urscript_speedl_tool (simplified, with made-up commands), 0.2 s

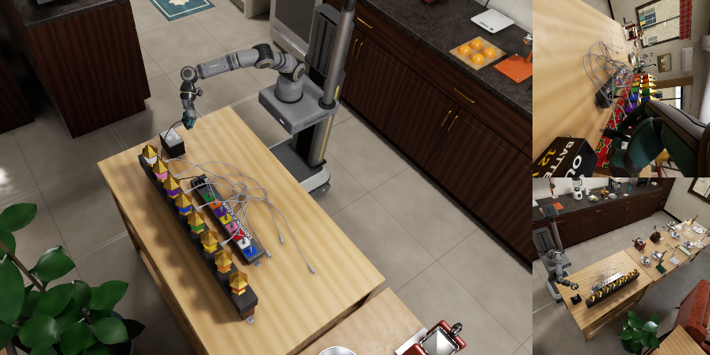R -272 1293 1220, -41 85 -32, 48 -10 -87, 3, tips 15 26 91, 15 46 92, 6 37 53. Base. Camera 1444, 4 80 60, 100 -5 0

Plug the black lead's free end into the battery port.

speedl(in_tool([-0.089, -0.058, 0.008, -0.05, -0.66, -0.28]), a=5)
rq_move(255)
set_thumb([0.000, 0.000, 0.000])
set_index([0.000, 0.000, 0.000])
set_middle([0.000, 0.000, 0.000])
set_base([0.000, 0.000, 0.00])
